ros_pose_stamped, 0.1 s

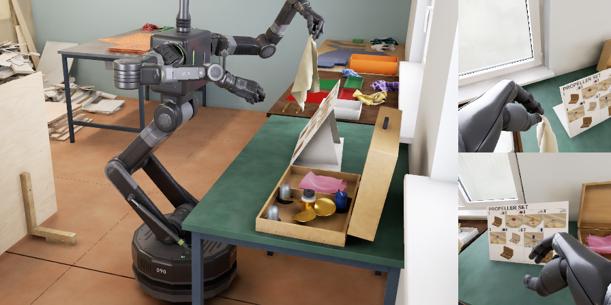R 390 -196 1042, 7 71 -70, 100 -1 9, 30, tips 15 25 124, 23 70 126, 6 69 125, -10 40 66, -22 39 60. L 510 305 1216, 2 -50 -86, -100 -5 0, 0, tips 14 -42 125, 24 -50 126, 8 -50 126, -10 -43 56, -22 -42 51. Base. Camera 950 -2046 1556, -31 88 -36, 94 34 2
right_pose: {position: {x: 0.3905, y: -0.1959, z: 1.0421}, orientation: {x: -0.643, y: -0.662, z: -0.301, w: 0.243}}
right_gripper: {position: 0.0295}
right_thumb: {thumb_x: 0.0152, thumb_y: 0.0249, thumb_z: 0.1244}
right_index: {index_x: 0.0235, index_y: 0.0696, index_z: 0.1256}
right_middle: {middle_x: 0.0064, middle_y: 0.0692, middle_z: 0.1251}
right_ring: {ring_x: -0.0100, ring_y: 0.0402, ring_z: 0.0661}
right_little: {little_x: -0.0216, little_y: 0.0389, little_z: 0.0598}
left_pose: {position: {x: 0.5098, y: 0.3048, z: 1.2159}, orientation: {x: 0.698, y: -0.667, z: 0.187, w: 0.180}}
left_gripper: {position: 0.0000}
left_thumb: {thumb_x: 0.0143, thumb_y: -0.0424, thumb_z: 0.1250}
left_index: {index_x: 0.0242, index_y: -0.0503, index_z: 0.1255}
left_middle: {middle_x: 0.0081, middle_y: -0.0504, middle_z: 0.1261}
left_ring: {ring_x: -0.0100, ring_y: -0.0429, ring_z: 0.0558}
left_little: {little_x: -0.0219, little_y: -0.0415, little_z: 0.0506}
base: {forward: 0.0000, left: 0.0000, turn_left: 0.000}

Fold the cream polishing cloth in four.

right_pose: {position: {x: 0.3898, y: -0.1963, z: 1.0423}, orientation: {x: -0.643, y: -0.661, z: -0.300, w: 0.242}}
right_thumb: {thumb_x: 0.0153, thumb_y: 0.0246, thumb_z: 0.1245}
right_middle: {middle_x: 0.0064, middle_y: 0.0690, middle_z: 0.1254}
right_ring: {ring_x: -0.0100, ring_y: 0.0402, ring_z: 0.0662}
right_little: {little_x: -0.0214, little_y: 0.0389, little_z: 0.0599}
left_pose: {position: {x: 0.5089, y: 0.3043, z: 1.2168}, orientation: {x: 0.698, y: -0.667, z: 0.188, w: 0.180}}
left_thumb: {thumb_x: 0.0170, thumb_y: -0.0625, thumb_z: 0.1171}
left_index: {index_x: 0.0206, index_y: -0.0392, index_z: 0.1207}
left_middle: {middle_x: 0.0050, middle_y: -0.0405, middle_z: 0.1201}
left_ring: {ring_x: -0.0100, ring_y: -0.0425, ring_z: 0.0559}
left_little: {little_x: -0.0212, little_y: -0.0408, little_z: 0.0512}
base: {forward: -0.0431, left: -0.0212, turn_left: 0.022}
